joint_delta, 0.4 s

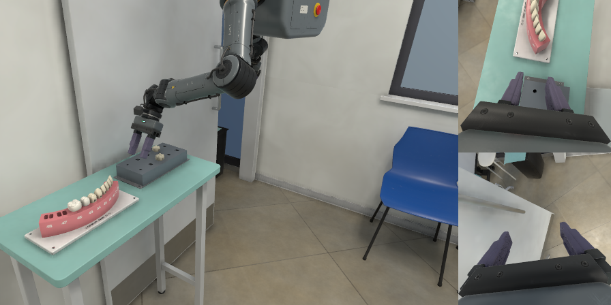R joints 85 35 -126 132 -84 -58 77, 360 -243 253, 51 -19 -84, -77 -54 -35, 94. L joints -40 31 13 111 -11 -83 -61, 196 540 127, -10 53 -84, 98 19 0, 44. Torso joints 686. Base. Camera -683 1121 618, 57 -70 -42, -76 -65 6

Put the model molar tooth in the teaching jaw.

L585559300518537405622500 B500500500
